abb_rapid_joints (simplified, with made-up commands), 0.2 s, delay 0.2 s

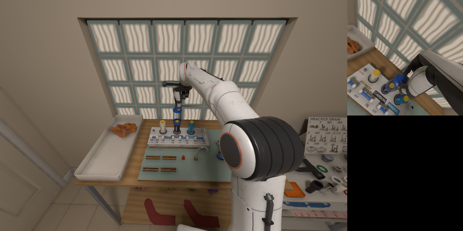R joints -22 19 74 -17 58 -13, 703 279 281, 0 1 -100, 94 34 0, 17, tips 22 40 176, 22 94 178, 9 63 89, -14 60 80, -31 60 72. Torso joints 494. Base. Camera 28 174 697, 80 16 -58, 19 -98 0
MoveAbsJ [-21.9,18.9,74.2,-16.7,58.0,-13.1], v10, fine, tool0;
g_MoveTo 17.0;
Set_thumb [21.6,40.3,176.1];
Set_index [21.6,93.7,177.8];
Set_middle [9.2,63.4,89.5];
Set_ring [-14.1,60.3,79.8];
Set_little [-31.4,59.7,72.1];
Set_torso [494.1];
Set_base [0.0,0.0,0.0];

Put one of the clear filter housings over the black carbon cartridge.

MoveAbsJ [-21.9,19.0,81.8,-14.1,48.9,-10.1], v200, fine, tool0;
g_MoveTo 2.0;
Set_thumb [22.3,54.3,172.5];
Set_index [23.6,79.5,174.1];
Set_middle [9.2,63.6,89.6];
Set_ring [-14.7,60.0,80.4];
Set_little [-30.9,59.7,72.0];
Set_base [0.0,-0.1,0.0];
